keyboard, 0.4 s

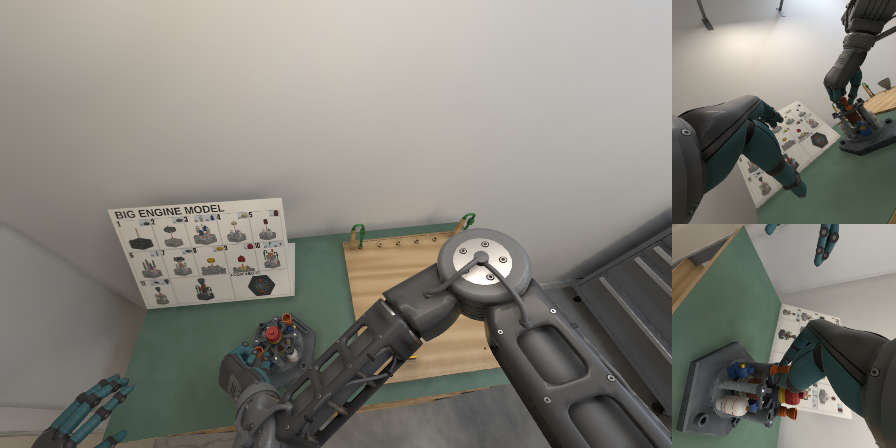R -163 585 115, 13 75 65, -97 -2 23, 2, tips 16 34 124, 16 59 125, 7 44 67, -10 42 59. L -390 572 16, 34 64 68, -27 76 -58, 96, tips 15 12 123, 21 -106 124, 4 -106 125, -13 -107 122. Base. Camera 721, 0 78 62, 100 0 0

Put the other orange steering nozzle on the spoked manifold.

R> r2 z6 thumb -1 -8 1 index -2 8 2
